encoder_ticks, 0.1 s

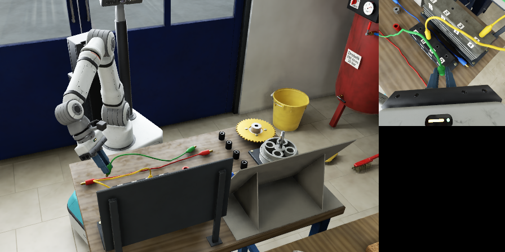R joints 49 9 99 35 65 -96, 479 -303 117, 51 21 -84, 52 -85 10, 15. Torso joints 301. Base. Camera 1393 -790 1030, -59 55 -59, 67 74 3
2604,2152,3170,2446,2789,961,15,301,0,0,2048

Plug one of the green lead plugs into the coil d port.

2605,2176,3183,2554,2765,947,0,301,0,0,2048
